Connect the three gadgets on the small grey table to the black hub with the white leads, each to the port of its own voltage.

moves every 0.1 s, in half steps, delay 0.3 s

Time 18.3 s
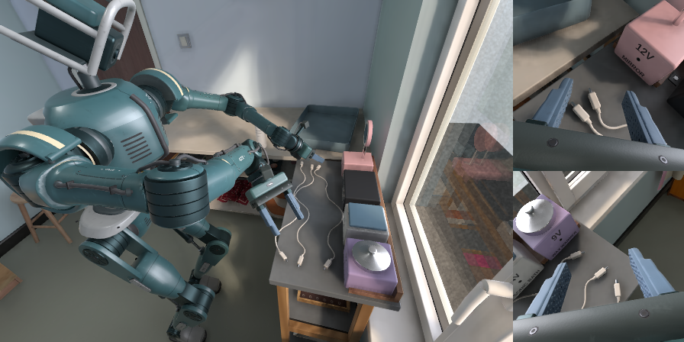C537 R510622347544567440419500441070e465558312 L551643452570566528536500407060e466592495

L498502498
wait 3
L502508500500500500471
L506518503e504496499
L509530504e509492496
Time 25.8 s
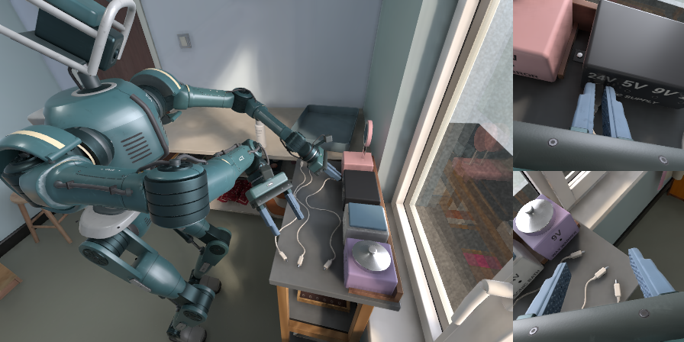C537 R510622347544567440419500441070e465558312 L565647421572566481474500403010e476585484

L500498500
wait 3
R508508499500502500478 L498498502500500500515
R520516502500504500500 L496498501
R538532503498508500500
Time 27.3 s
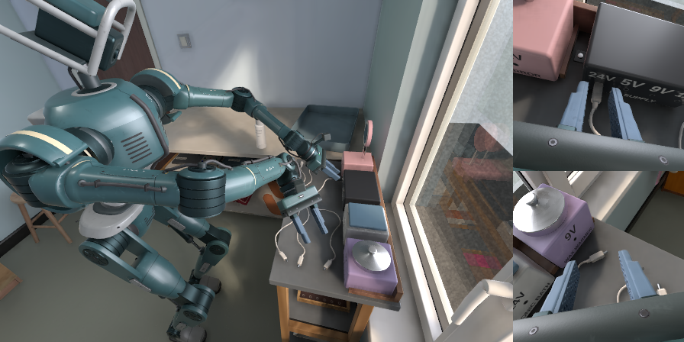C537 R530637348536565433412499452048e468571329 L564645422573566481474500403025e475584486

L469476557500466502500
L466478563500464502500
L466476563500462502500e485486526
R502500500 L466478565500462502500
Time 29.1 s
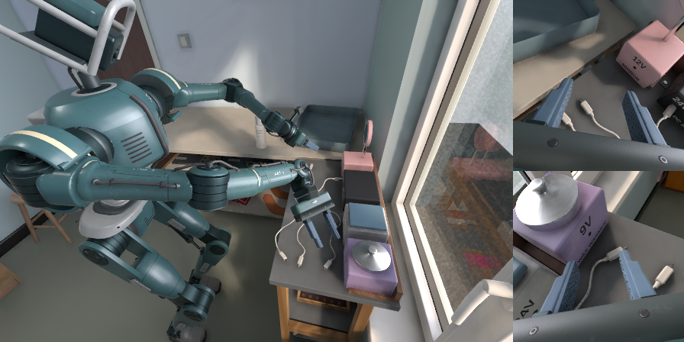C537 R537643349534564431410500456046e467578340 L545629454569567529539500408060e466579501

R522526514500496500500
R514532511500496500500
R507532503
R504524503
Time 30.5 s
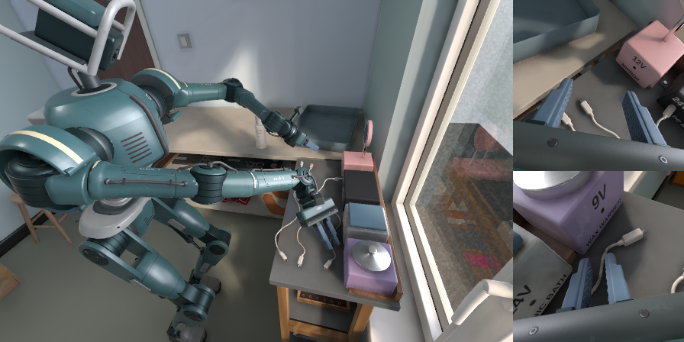C537 R542652352536564432412500453017e463587354 L545629454569567529539500408060e466579501

R500508502
R500508502
R501508504
R500500500
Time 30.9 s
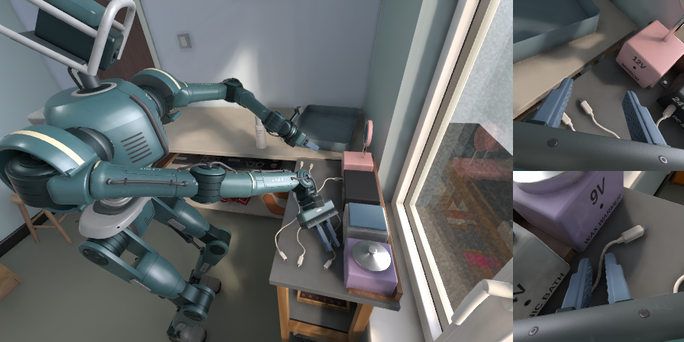C537 R542655352536564432412500453017e461589357 L545629454569567529539500408060e466579501

hold
hold
hold
hold
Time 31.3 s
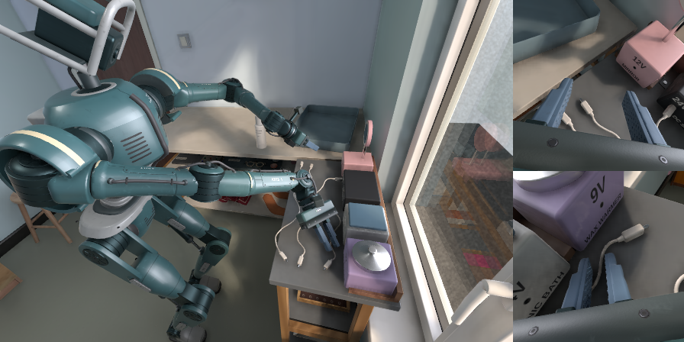C537 R542655352536564432412500453017e461589357 L546629454569567529539500408060e466579501

hold
R500500500500500500483
hold
hold
hold
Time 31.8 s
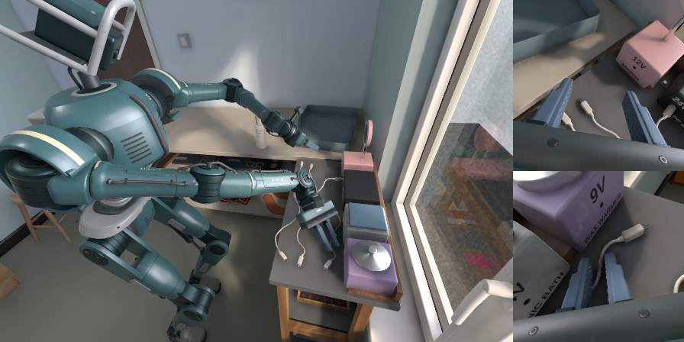C537 R542655353536564433412500453014e461589357 L545629454569567529539500408060e466579501

R500500500500498500500
R498498502500494500500
R490494500500486500500
R480490500500478500500
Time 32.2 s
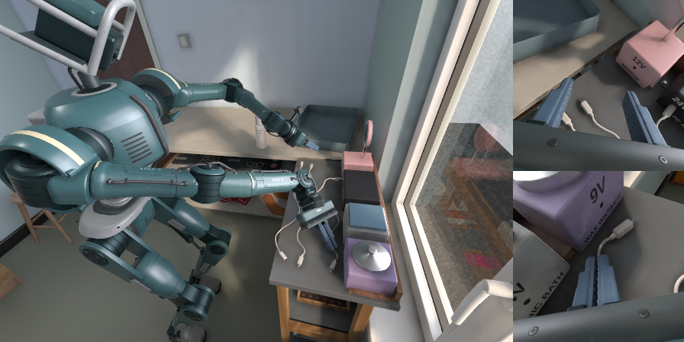C537 R542655353536564433412500452002e461589357 L545629454569567529539500408060e466579501

R472488499502472500500
R467490502502468500500
R465496504500464500500
R464500506500462502500
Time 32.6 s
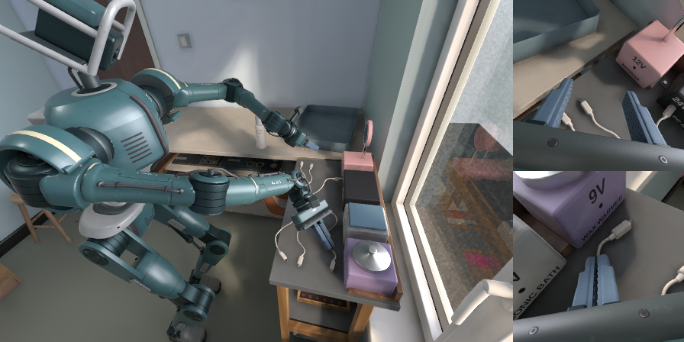C537 R539653353545564438419500442002e465585343 L545629454569567529538500408060e466579501

R464502506500462502500
R464504506500462500500e495472448
R466504506500464500514
R473502505500472500500
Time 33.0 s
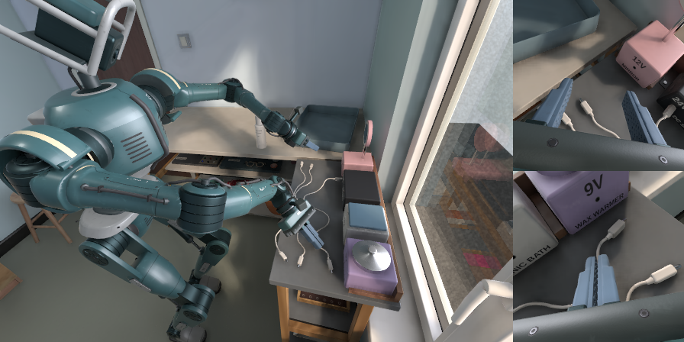C537 R531652353559565452437500422002e467578325 L545629454569567529538500408060e466579501

R481500503500482500500
R490496500500490500500
R498486500500498500540
R503478494500508502540
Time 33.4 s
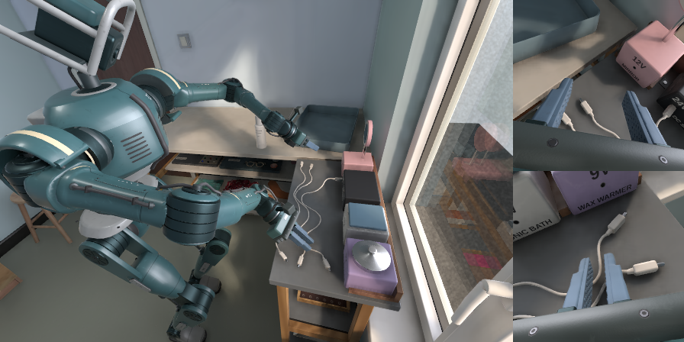C537 R525653354569564467457500410016e466573316 L545629454569567529539500408060e466579501

R506472489502516502535
R510476481500526500500
R511482474500534500500
R511486474500538500500
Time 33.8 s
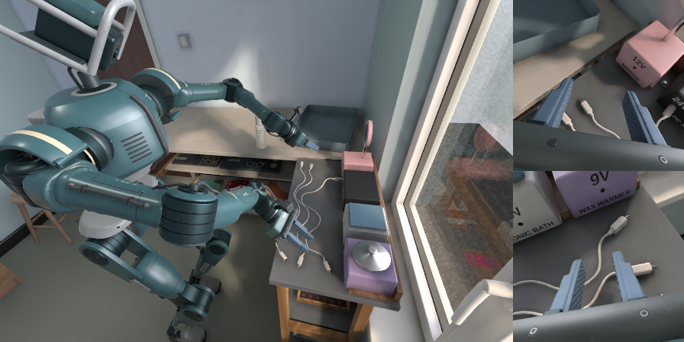C537 R524650353568565466456500410038e465571313 L545629454569567529539500408060e466579501

R511486472500540500500
R509488473500538500500
R509488473500536500500
R508490481500526500500
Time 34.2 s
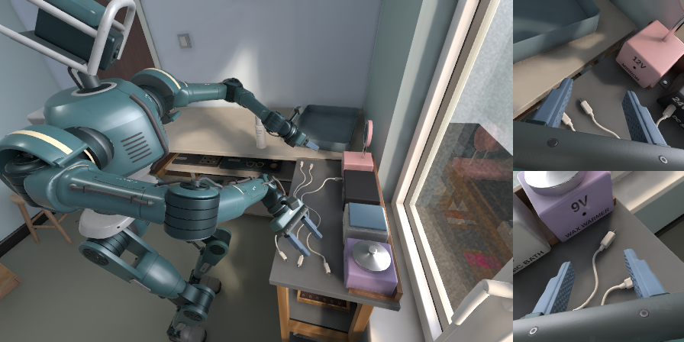C537 R527646348558565451435500424059e466571316 L545629454569567529539500408060e466579501

R504494489500518500500
hold
hold
R500500498
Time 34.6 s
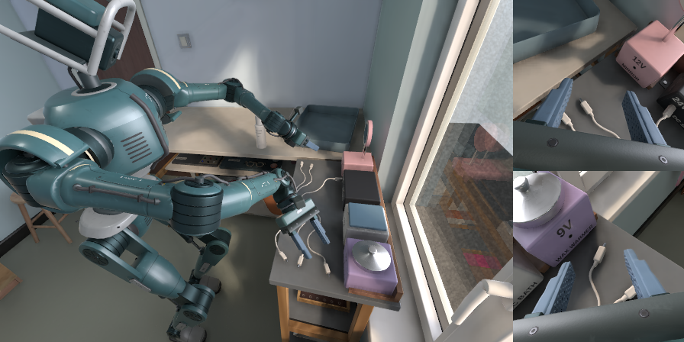C537 R529643343544565438418500442059e467573321 L545629454569567529539500408060e466579501

hold
hold
hold
R505504493500506500467
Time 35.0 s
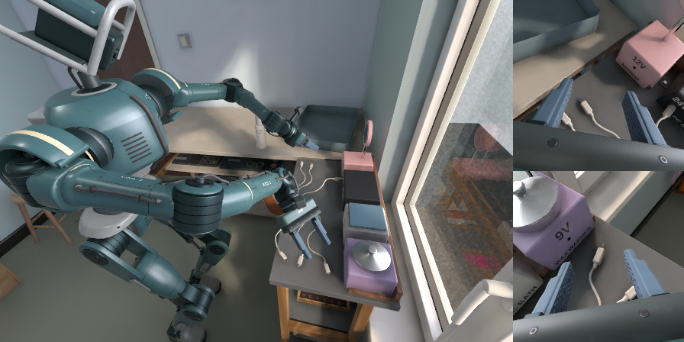C537 R529643343544565438418500443059e467573321 L545629454569567529539500408060e466579501

R513510486500512500500
R520522477500520500500
R524530470500524500500
R519536475500520500500
R511536486500512500500
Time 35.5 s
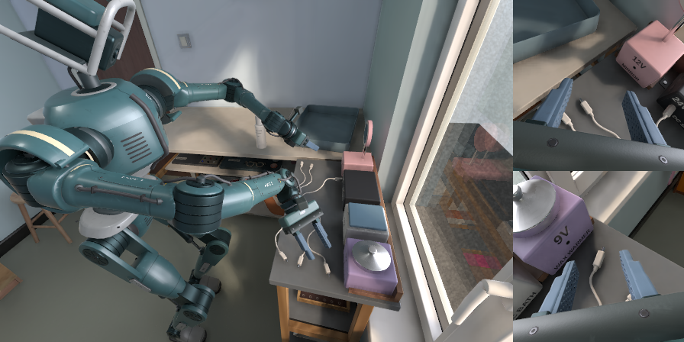C537 R530644341541565436416500446045e467574322 L545629454569567529539500408060e466579501

R505530495
R502522498
R500514500
R500506500
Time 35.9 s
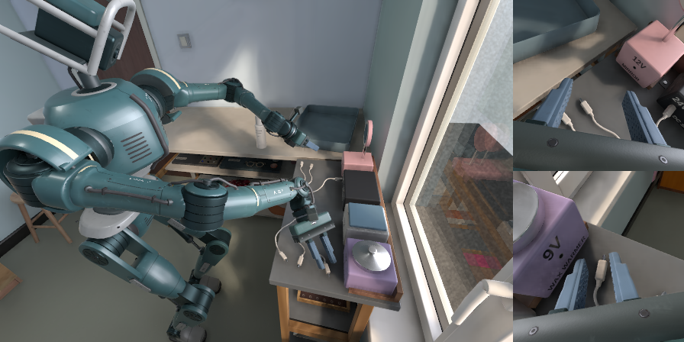C537 R534652336531565431409500459026e466582330 L545629454569567529539500408060e466579501

hold
R500500500
R500500500500500500488
R500500500
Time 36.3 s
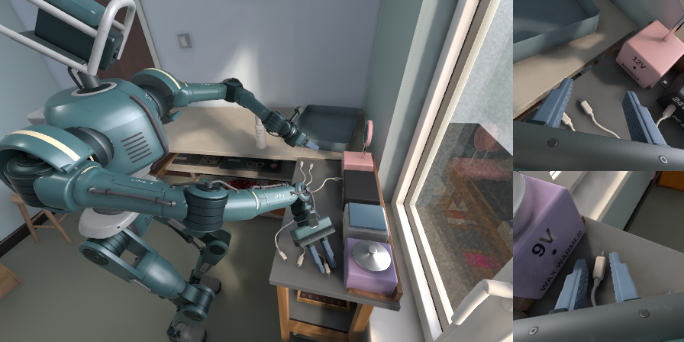C537 R534655336531565431409500459026e466584331 L545629454569567529539500408060e466579501

hold
hold
hold
hold
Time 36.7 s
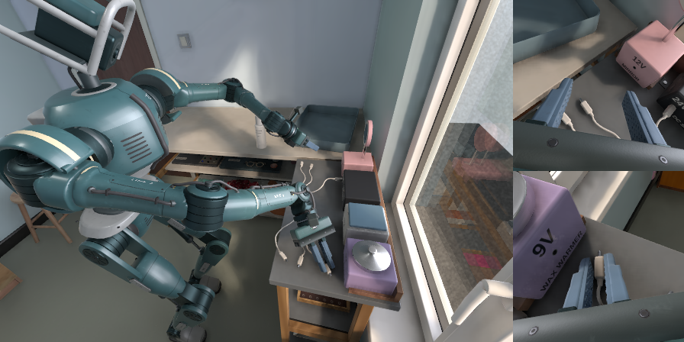C537 R534655336531565431409500459014e466584331 L545629454569567529539500408060e466579501

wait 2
R500500502
R499500504500500500493
R497500504500500500493
R498500502500500500494
R500500500500500500494
R500500500500500500495
R499496504500496500500
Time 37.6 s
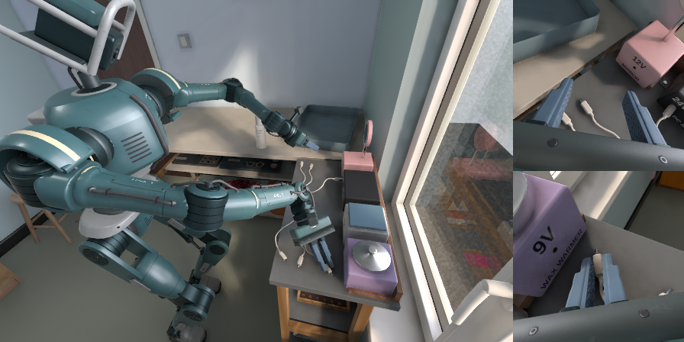C537 R534655337531565431409500459011e466584331 L545629454569567529539500408060e466579501

R499490506500492500500e504482489
R498478512500484500500
R494472519500476500500
R493468529500470500500
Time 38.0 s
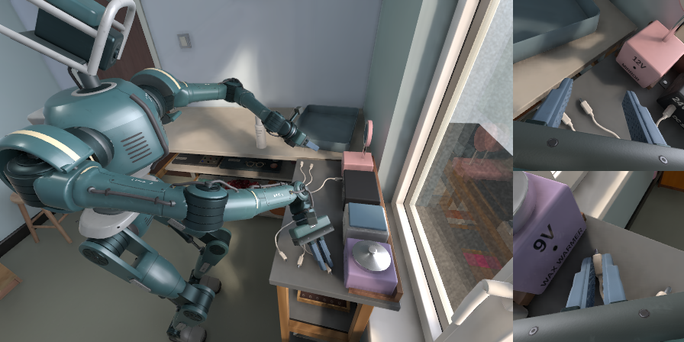C537 R534654337533565432410500456010e466582330 L545629454569567529539500408060e466579501

R490468541500468500500
R488476555500466500500
R490484563500466500500
R495492568500466500500
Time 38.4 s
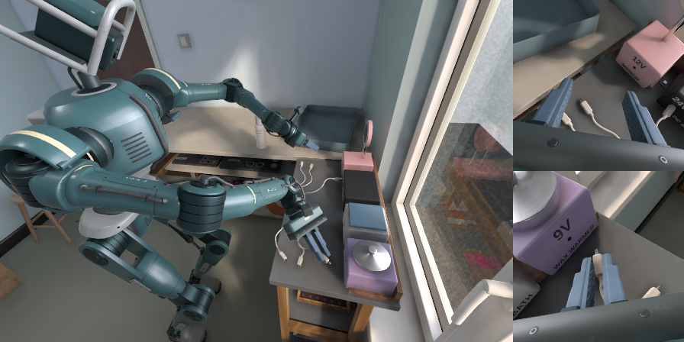C537 R532647344547565440421500439010e467575323 L545629454569567529539500408060e466579501

R501498571500466500500
R505502572500464500500e504492521
R510504567500464500500e504492521
R514506556500466500500
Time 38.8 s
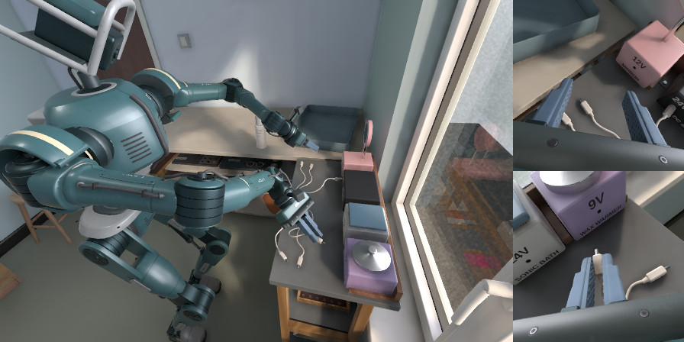C537 R531645356559565452437500423010e467573323 L545629454569567529539500408060e466579501

R519508542502468500500
R522508524502472500500
R522506510500478500500
R518504503500484500500
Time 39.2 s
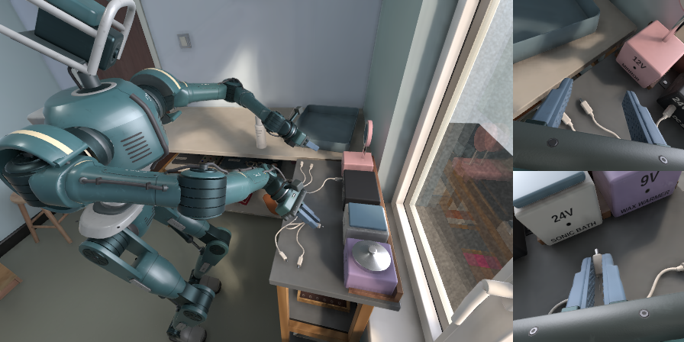C537 R533646369569565468458500409010e468571327 L545629454569567529539500408060e466579501

R512502500500490500500
R506502499
hold
hold
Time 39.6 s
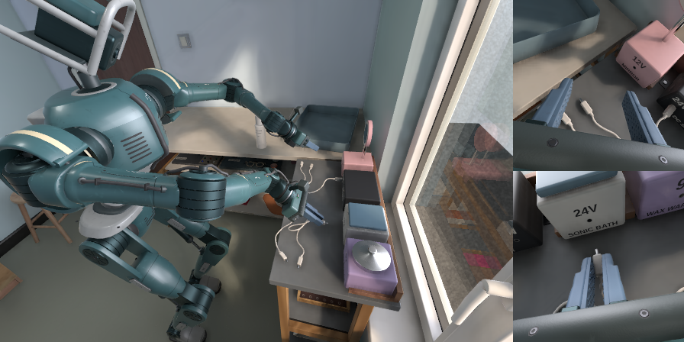C537 R537647372573565479473500404010e468571326 L545629454569567529539500408060e466579501

hold
R508500499
R517500497
R528500493
R532500492
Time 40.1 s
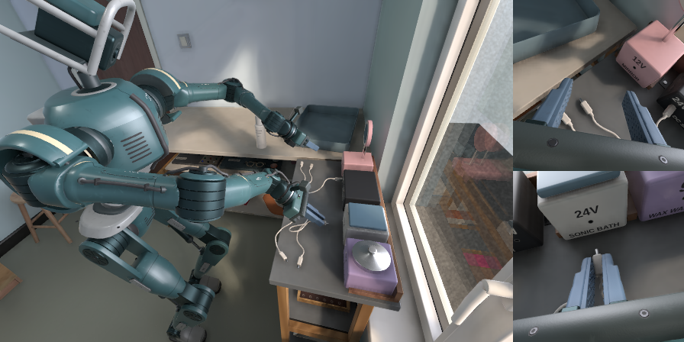C537 R538648372573565480473500404010e468571326 L545629454569567529539500408060e466579501

R530500493500498498500
R521500496
R511500498500500500500
hold
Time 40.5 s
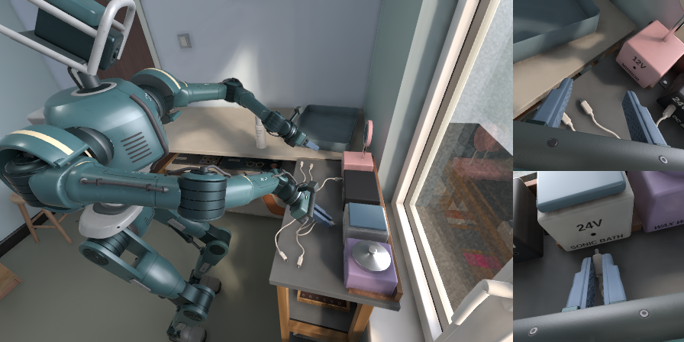C537 R544648370573565480473500404010e468572327 L545629454569567529539500408060e466579501

R500500500
hold
hold
R504500499
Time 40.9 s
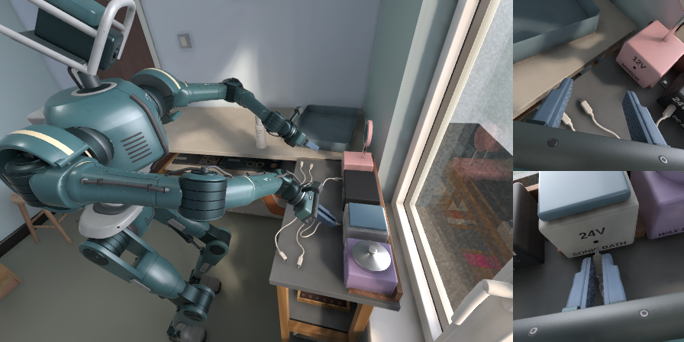C537 R546648370573565480474500404010e468573328 L545629454569567529539500408060e466579501

R507500497
R509500498
R511498498
R511498498
R511500496
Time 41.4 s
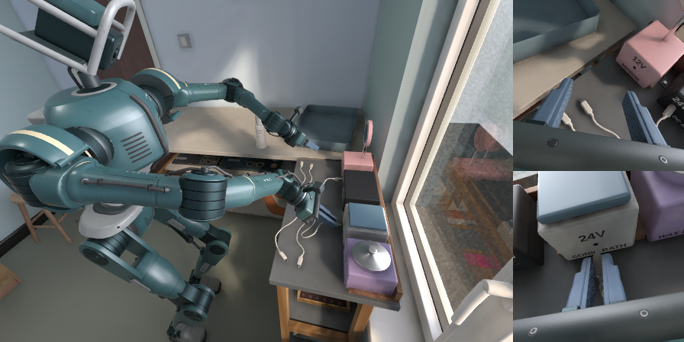C537 R547648370573565480474500404010e468573328 L545629454569567529539500408060e466579501

R509500496
R511498496
R513498494
R513498494
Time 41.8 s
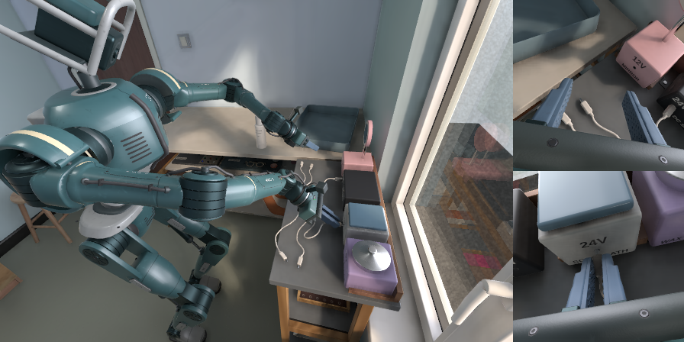C537 R549647369573565480474500404010e468574328 L545629454569567529539500408060e466579501

hold
hold
R515496495
R518496493
R520496491
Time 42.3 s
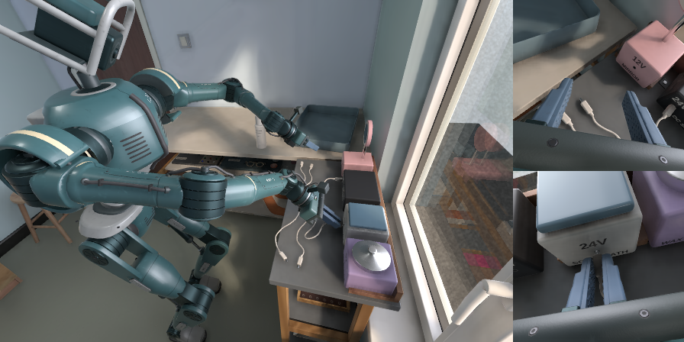C537 R549648369573566480474500404010e468574329 L545629454569567529539500408060e466579501

R522496490
hold
hold
R522496490
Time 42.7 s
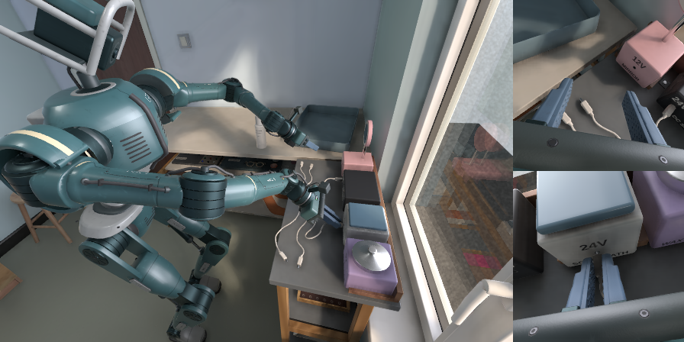C537 R549648369572566480474500404010e468574329 L545628454569566529539500408060e466579501

R524496490
R524496490
R524496490
hold
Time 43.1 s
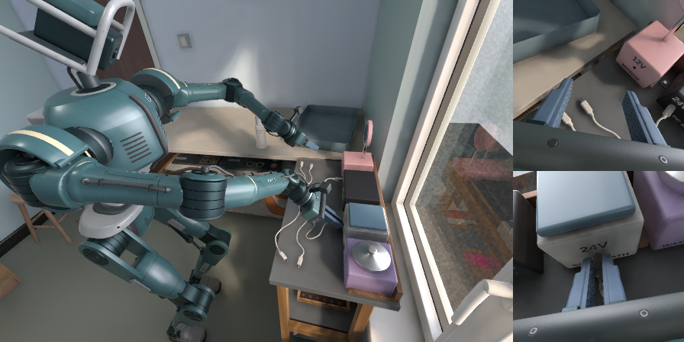C537 R550648369572566480474500404010e468574329 L545628454569567529539500408060e466579501

hold
R518496493
R511498496
R505498497
R500500500
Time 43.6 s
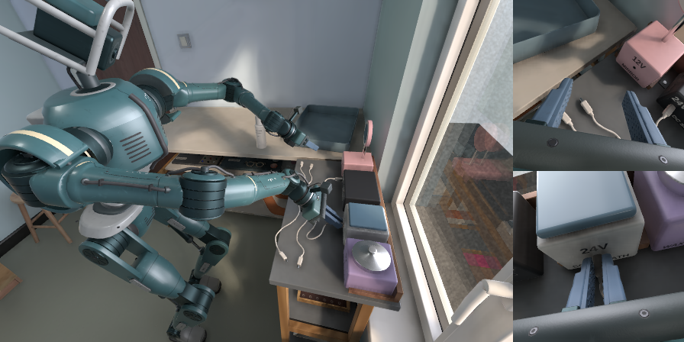C537 R550648369572566480474500404010e468574329 L545628454569566529539500408060e466579501

hold
hold
R500498500500500500514 L500504500500496500500
L500508500500492500500
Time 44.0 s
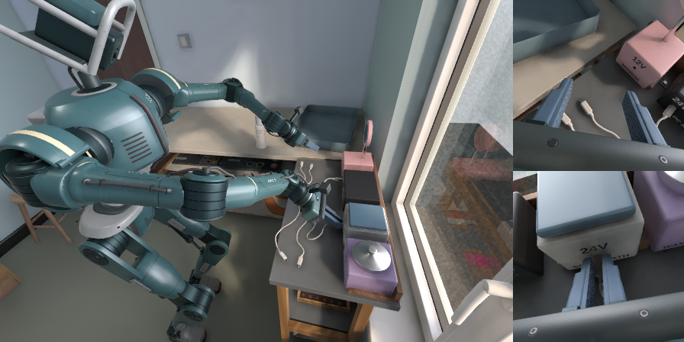C537 R550648369573565480474500404010e468574329 L546629454569567529539500408060e466579501

L500514500500486500500
L500518500500480500500
R500496500 L500524500500474500500
R496490499e504486501 L498528502502470500500
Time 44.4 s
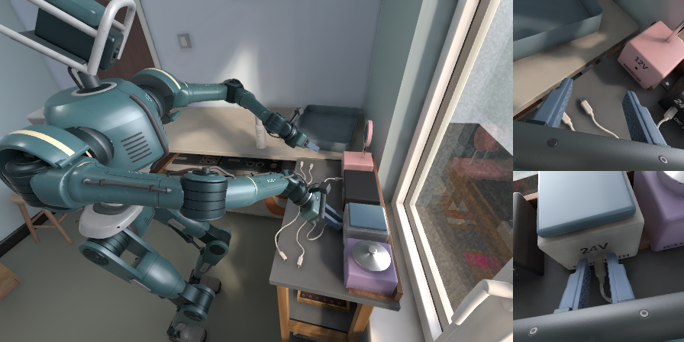C537 R550647369573565480474500404024e468574329 L545630454568567531542500409060e467580500

R490480498 L498530502502468500500
R481472494500502500535 L498530500500468498500e524512458
R464464483500508500500 L498530500500468498500e526502456
R446464474502514502500 L498528500500468500500e526498456
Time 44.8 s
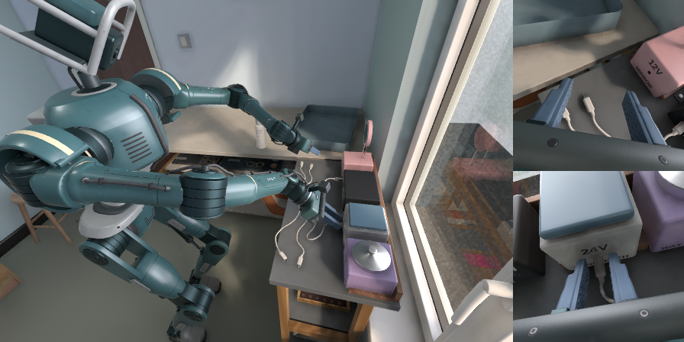C537 R550646369573565480474500404024e468573329 L545635454560566545559500419060e471584493

R428466460502520502500 L496526499500472500500e524498458
R416468450500522502500 L496522499500476500500e521494463
R409468444500524502500 L498516500500482500500e515494472
R409468444500526502500 L500510500500488500500e510496481
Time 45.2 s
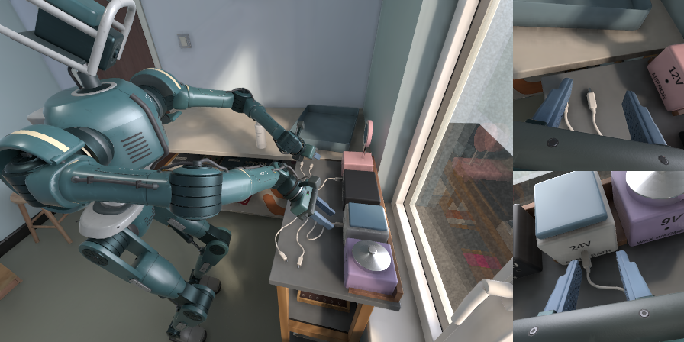C537 R541639364571565475467500406047e468566322 L545641454549566558577500436060e476585484

R416472450502524502500
R429476456502520502500
R449484468500514502500
R467490480498510502500
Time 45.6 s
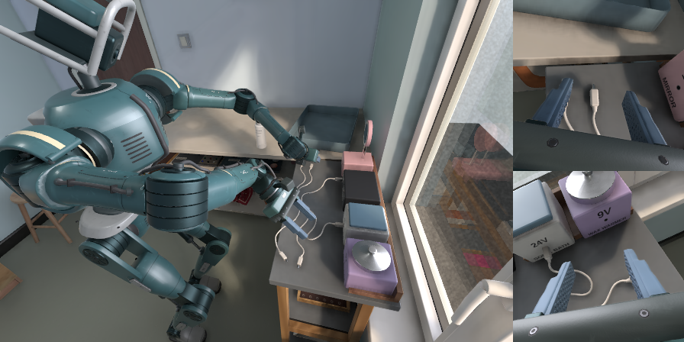C537 R520631351565566463449501414059e464558308 L545644455542565563584499445060e479584478

R483496491
hold
hold
hold
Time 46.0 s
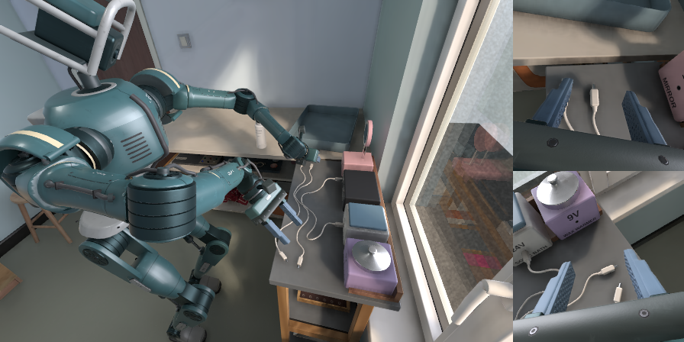C537 R512628347561567458443500418059e462556305 L545644454542565563584499445060e479584478

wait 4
L504508503500500500463
L505518505
L507532507
L509538508
L507536507
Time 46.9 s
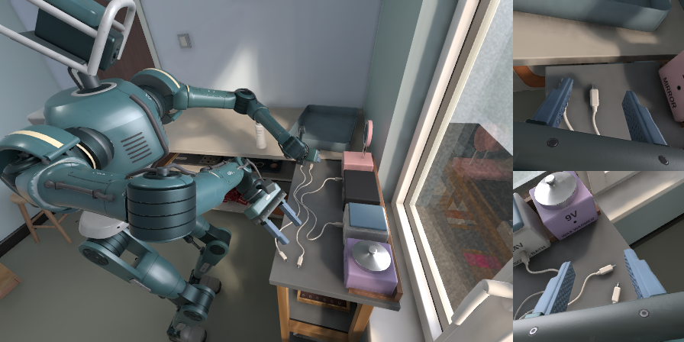C537 R512628347561567458443500418059e462556305 L545645455542565563584499445060e479584478

L503530505
L500518500
L500512500
hold
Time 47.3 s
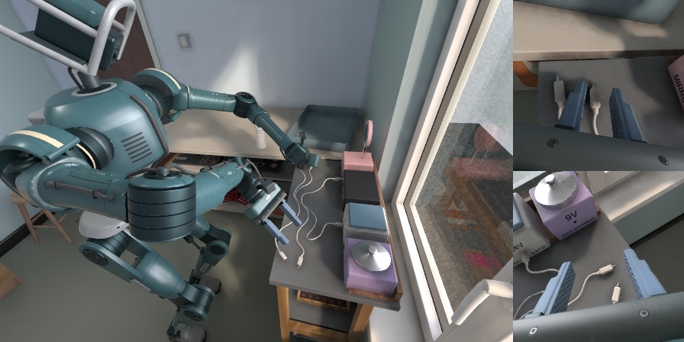C537 R512628347561567458443500418059e462556305 L546652456542565563584500445024e479588476

L500502500
hold
hold
L500500500500500500477
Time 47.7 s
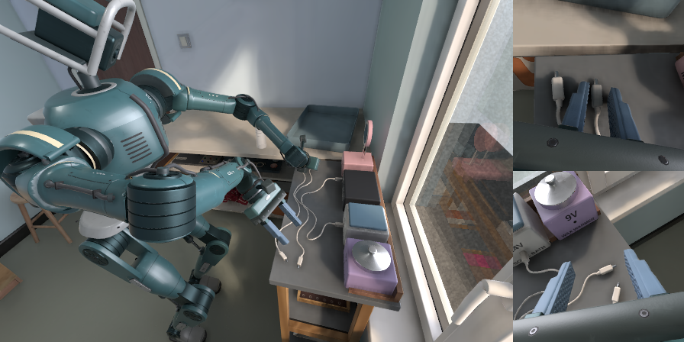C537 R512628347561567458443500418059e462556305 L546655456542565563584500445023e479589475

hold
hold
hold
hold
hold
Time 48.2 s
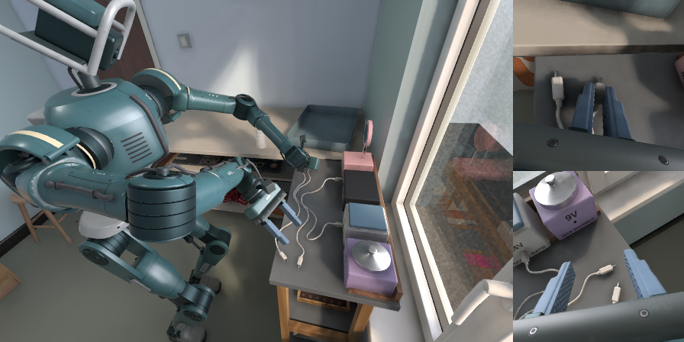C537 R512628347561567458443500418059e462556305 L546655456542565563584500445011e479589475

L500496498500502500500
L499492496500506500500
L497482493500514500500
L496472487500522500500
L498464475500530500500
L499460461500534500500
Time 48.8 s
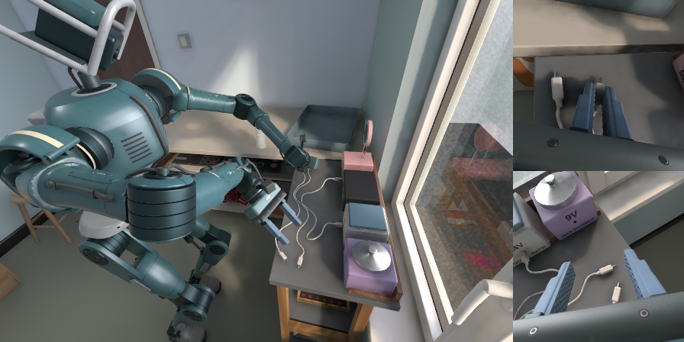C537 R512628347561567458443500418059e462556305 L546654456543565562582500443011e479589475

L499462449500538500500
L503466440500538500500
L505474432500538500500
L504480425500540500500e510484490
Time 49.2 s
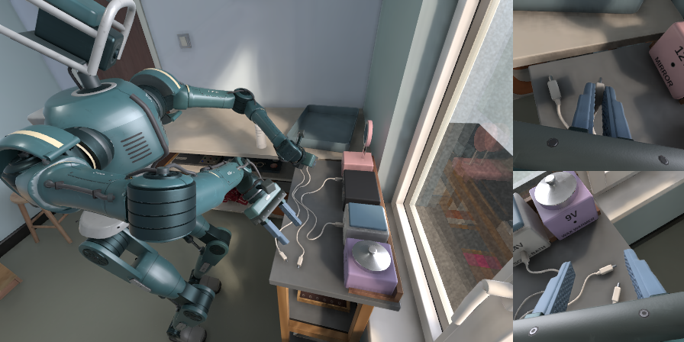C537 R512628347561567458443500418059e462556305 L546647451555566552569500428011e478584482

L504488423500540498500
L504494421500538500500
L504500421500538500500
L505500420498540500500
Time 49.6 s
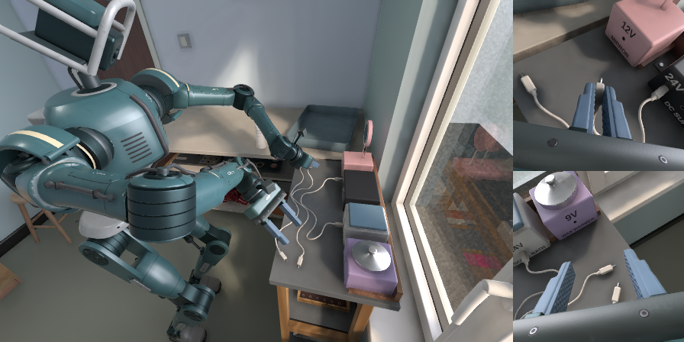C537 R512628347561567458443500418059e462556305 L546641437567566535546500411011e478581482

L504504423498540500500
L506506434500538500500e506496487
L510512447500536500500e506492491
L513518462500534500500
